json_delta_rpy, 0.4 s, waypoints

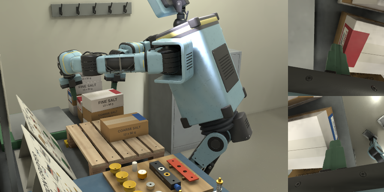R 488 25 897, 9 12 -99, -62 -77 -15, 0. L 627 196 898, -8 -11 -99, -61 -78 14, 0. Base. Camera -478 1497 1453, 44 -84 -31, -89 -46 -1

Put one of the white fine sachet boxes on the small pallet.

{"right": {"position": {"x": 11.9, "y": 15.1, "z": -10.3}, "rotation": {"roll": 0.6, "pitch": -0.3, "yaw": -0.5}}, "left": {"position": {"x": -12.2, "y": -14.9, "z": -10.9}}, "base": {"forward": -0.7, "left": 0.3, "turn_left": 0.0}}
